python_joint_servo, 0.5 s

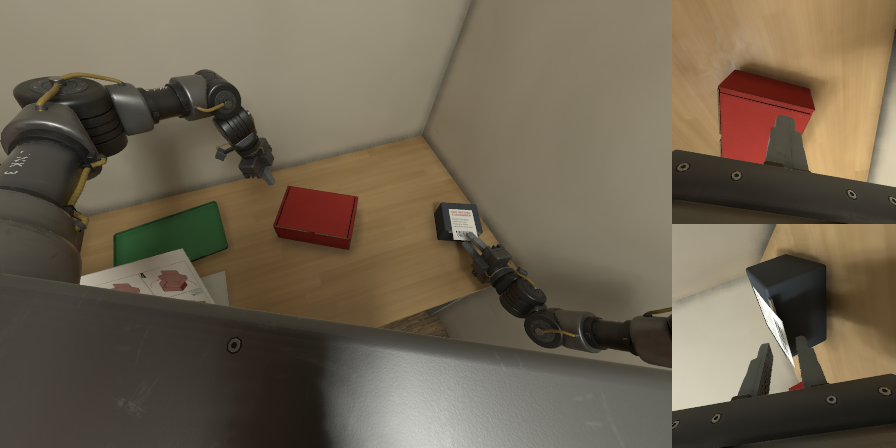R joints 38 53 -114 84 53 -7 -16, 508 -351 863, 87 36 -32, -34 -2 -94, 28. L joints 79 34 -100 73 -65 5 37, 586 277 954, 0 -21 -98, 100 -3 0, 0. Torso joints 887. Base. Head 8 60. Camera 116 9 1565, 49 7 -87, 14 -99 0
right.servo_j([0.657, 0.927, -1.985, 1.474, 0.929, -0.127, -0.276])
right.gripper.move(0.028)
left.servo_j([1.387, 0.601, -1.741, 1.278, -1.135, 0.096, 0.654])
left.gripper.move(0.000)
torso.move(0.887)
base.move(0.000, 0.000, 0.000)
head.move(0.136, 1.053)

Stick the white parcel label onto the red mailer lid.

right.servo_j([0.674, 0.930, -1.977, 1.478, 0.905, -0.129, -0.268])
right.gripper.move(0.000)
left.servo_j([1.387, 0.599, -1.742, 1.274, -1.134, 0.097, 0.652])
